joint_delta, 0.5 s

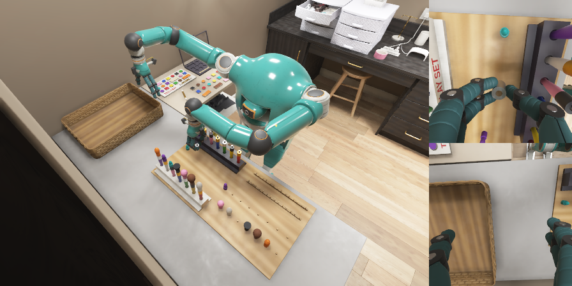R joints 77 105 -34 99 108 -107 -68, 416 -460 266, 0 0 -100, 0 100 0, 126, tips 0 -75 146, 12 74 147, -12 74 147. L joints 113 20 -71 86 -91 93 -90, 428 -114 111, 2 0 -100, -100 0 -2, 9, tips 0 14 145, 12 -12 146, -12 -12 146. Torso joints 418. Base. Camera 881 430 955, -47 -45 -76, -67 74 -2

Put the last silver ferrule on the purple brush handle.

Ri500500500m500500500 L588402539480544537603491t500492497i500504498m500506498 B500500500
